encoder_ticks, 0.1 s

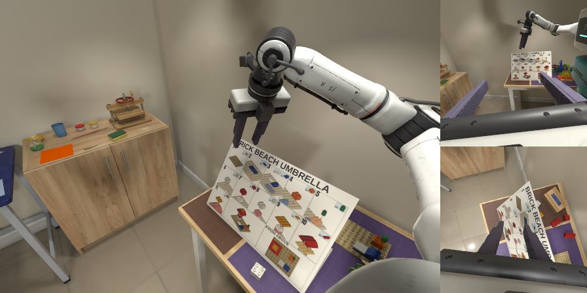R joints 85 70 -59 109 -101 104 54, 478 -398 340, 34 -12 -93, -34 -94 0, 48. L joints 4 42 34 111 123 -93 134, 379 271 377, 27 -95 -16, -96 -28 4, 128. Torso joints 389. Base. Head -37 32. Camera 142 -53 620, 68 -51 -53, -60 -80 0
3016,2847,1372,3293,897,3226,2666,48,2095,2523,2431,3312,3452,992,3575,128,389,0,0,2048,1628,2413

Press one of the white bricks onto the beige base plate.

3017,2847,1372,3294,897,3227,2667,48,2092,2522,2434,3315,3451,993,3576,128,389,42,-3,1978,1628,2413
